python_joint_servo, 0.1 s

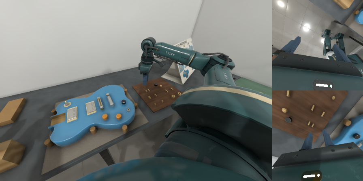R joints 84 80 -74 103 -88 100 -4, 402 -434 101, 0 1 -100, -45 89 1, 35. L joints 19 137 7 107 142 -100 17, 279 369 339, 0 0 -100, 0 -100 0, 110. Torso joints 339. Base. Head -43 39. Camera 91 -59 420, 56 -53 -63, -69 -73 0
right.servo_j([1.471, 1.400, -1.289, 1.798, -1.539, 1.747, -0.068])
right.gripper.move(0.035)
left.servo_j([0.328, 2.383, 0.119, 1.863, 2.475, -1.754, 0.289])
left.gripper.move(0.110)
torso.move(0.339)
base.move(0.000, 0.000, 0.000)
head.move(-0.758, 0.682)

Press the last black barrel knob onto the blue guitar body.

right.servo_j([1.453, 1.438, -1.278, 1.644, -1.571, 1.743, -0.263])
head.move(-0.757, 0.682)
